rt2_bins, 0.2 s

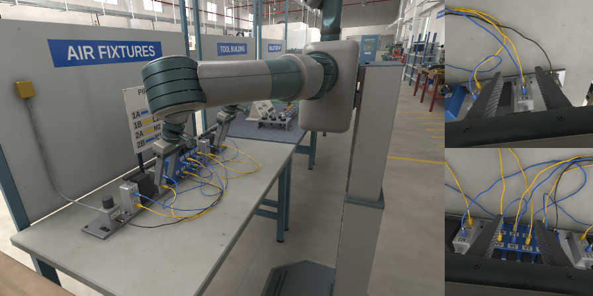R 539 -51 1031, 34 0 -94, 0 100 0, 60. L 540 381 1032, 34 0 -94, 0 100 0, 60. Base. Camera -47 1017 1448, 44 -83 -35, -89 -45 -5

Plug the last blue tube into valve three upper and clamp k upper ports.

1 128 128 128 128 128 128 136 128 128 128 128 128 128 136 128 128 128
